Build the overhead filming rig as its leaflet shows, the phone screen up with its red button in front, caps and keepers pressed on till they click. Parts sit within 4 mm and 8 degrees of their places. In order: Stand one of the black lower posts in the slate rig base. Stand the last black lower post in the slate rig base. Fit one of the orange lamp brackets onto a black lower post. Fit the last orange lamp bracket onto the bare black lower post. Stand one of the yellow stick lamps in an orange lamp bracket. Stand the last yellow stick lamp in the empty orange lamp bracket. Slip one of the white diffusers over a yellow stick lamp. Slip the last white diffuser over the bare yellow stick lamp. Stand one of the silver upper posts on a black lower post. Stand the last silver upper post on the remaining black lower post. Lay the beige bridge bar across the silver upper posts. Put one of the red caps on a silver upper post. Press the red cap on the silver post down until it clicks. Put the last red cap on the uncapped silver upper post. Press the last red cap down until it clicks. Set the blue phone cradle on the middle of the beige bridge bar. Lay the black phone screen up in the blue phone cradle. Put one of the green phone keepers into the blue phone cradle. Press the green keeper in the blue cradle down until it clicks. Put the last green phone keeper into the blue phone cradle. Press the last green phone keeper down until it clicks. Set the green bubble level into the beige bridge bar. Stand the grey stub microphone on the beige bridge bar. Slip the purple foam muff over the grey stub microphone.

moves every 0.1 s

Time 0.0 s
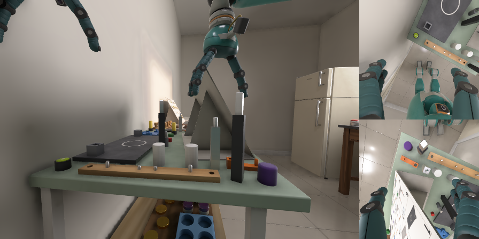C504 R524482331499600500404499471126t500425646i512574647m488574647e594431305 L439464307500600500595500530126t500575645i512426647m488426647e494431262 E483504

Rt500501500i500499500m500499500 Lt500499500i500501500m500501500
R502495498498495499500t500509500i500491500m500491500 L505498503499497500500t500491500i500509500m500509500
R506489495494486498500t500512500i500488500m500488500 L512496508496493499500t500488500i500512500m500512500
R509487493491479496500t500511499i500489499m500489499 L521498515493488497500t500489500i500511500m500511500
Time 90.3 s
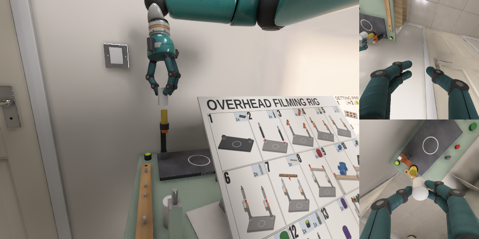C510 R485489352502600502585500447022t500480645i512519647m488519646e556444336 L414429307485590540407500464028t500523645i512478647m488478647e465425245 E454511

R498504518
R500508510501500501500
R500505504
R500500501501500500500
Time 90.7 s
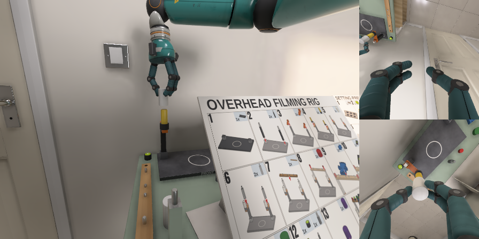C510 R485491357501600503585501447022t500480645i512518647m488519646e555445336 L414429307485590540407500464028t500523645i512478647m488478647e465424244 E454511

hold
hold
R500502500
R500504500
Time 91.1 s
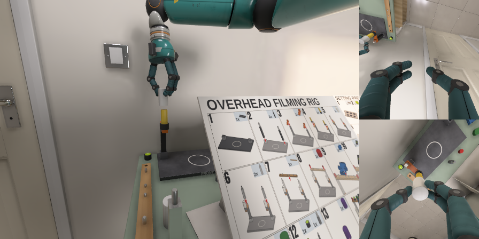C510 R485491357501600504585501447022t500480645i512518647m488519646e555445336 L414429307485590540407500464028t500523645i512478647m488478647e465424244 E454511

R501505501499500500500
R501505501
R500505501499500500500
R500505500
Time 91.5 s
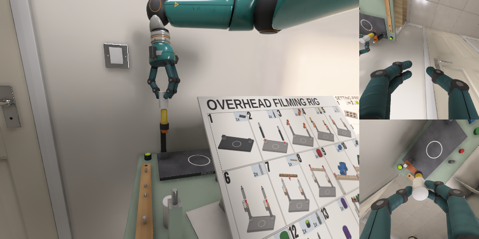C510 R485493358501600503585500447022t500480645i512518647m488519646e555446336 L414429307485590540407500464028t500523645i512478647m488478647e465424244 E454511

R500505500
R500506500
R500506500
R500505500
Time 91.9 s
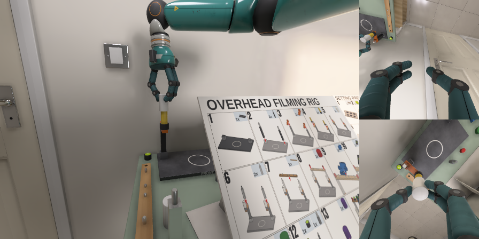C510 R485496358501600502585500447022t500480645i512518647m488519646e555447337 L414429307485590540407500464028t500523645i512478647m488478647e465424244 E454511

R500505501
R500505501
R500505500
R500505500
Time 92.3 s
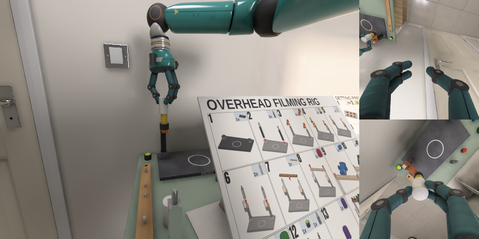C510 R485498358501600502585500447022t500480645i512518647m488519646e556448337 L414429307485590540407500464028t500523645i512478647m488478647e465424244 E454511

R500506500
R500506500
R500505500
R500505500
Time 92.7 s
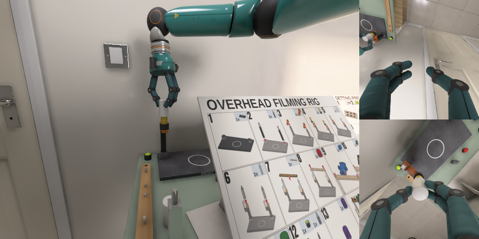C510 R485500358501600502585500447022t500480645i512518647m488519646e556449337 L414429307485590540407500464028t500523645i512478647m488478647e465424244 E454511

R500505500
R500505500
R500505500
R500506500
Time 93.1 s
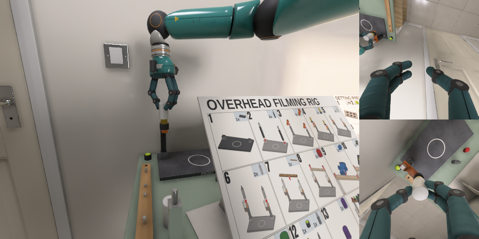C510 R485502358501600502585500447022t500480645i512518647m488519646e556449337 L414429307485590540407500464028t500523645i512478647m488478647e465424244 E454511

R500506500
R500505500i500493498
R500505501
R500505501
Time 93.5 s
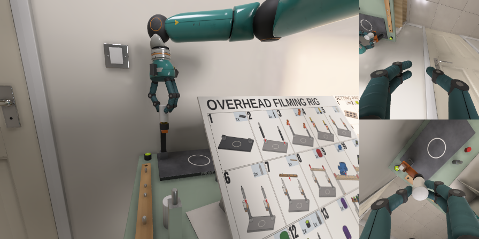C510 R485505358501600502585500447022t500480645i512519647m488519646e556450337 L414429307485590540407500464028t500523645i512478647m488478647e465424244 E454511

R500505500
R500505500
R500504500
R500502500
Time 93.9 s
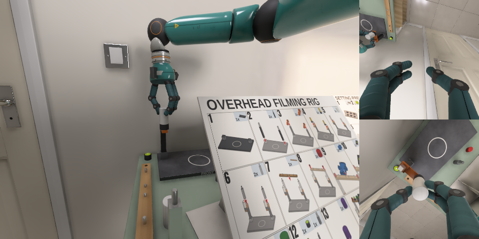C510 R485507358501600502585500447022t500480645i512519647m488519646e556451337 L414429307485590540407500464028t500523645i512478647m488478647e465424244 E454511

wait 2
Rt500505498i500496499m500496499
Rt500499500i500499500m500499500
Rt500498500i500502500m500502500
R500500501t500498500i500503500m500503500
Rt500497500i500504500m500504500
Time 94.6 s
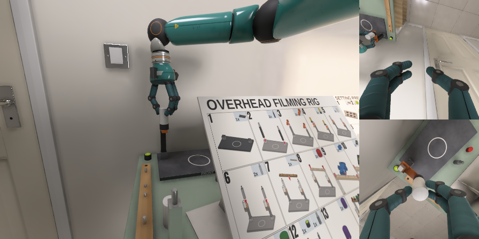C510 R485507358501600502585500447027t500477645i512521647m488522647e556451337 L414429307485590540407500464028t500523645i512478647m488478647e465425244 E454511

R500500500t500493500i500509500m500508500
Rt500493500
hold
hold
hold
